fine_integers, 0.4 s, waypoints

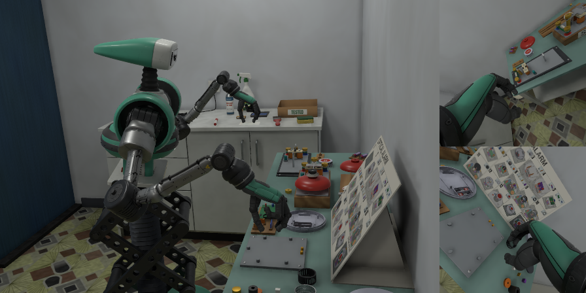R 396 -581 124, 1 -11 -99, 100 3 1, 28, tips 15 26 124, 24 68 125, 6 68 125, -10 40 66, -22 39 60. L 431 365 192, 0 0 -100, -100 9 0, 30, tips 15 -24 125, 24 -69 126, 6 -69 125, -10 -41 66, -21 -39 59. Base. Camera 275 -1633 648, 1 96 -28, 100 -3 -7
39630,-58128,12427,21294,21864,-1098,2757,1502,2573,12397,2363,6839,12519,609,6821,12500,-976,4004,6637,-2165,3933,6004,43080,36481,19226,-21138,23187,39,3016,1518,-2415,12453,2417,-6932,12601,645,-6930,12549,-1008,-4071,6559,-2100,-3927,5922,0,0,0

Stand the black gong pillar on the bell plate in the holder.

33329,-71570,6696,22059,22378,63,2724,1512,2597,12414,2329,6814,12531,607,6787,12501,-976,4005,6662,-2152,3934,6014,43068,36460,19237,-21137,23184,47,3020,1503,-2409,12451,2418,-6926,12603,648,-6924,12552,-1017,-4067,6540,-2136,-3927,5854,3,5,-2
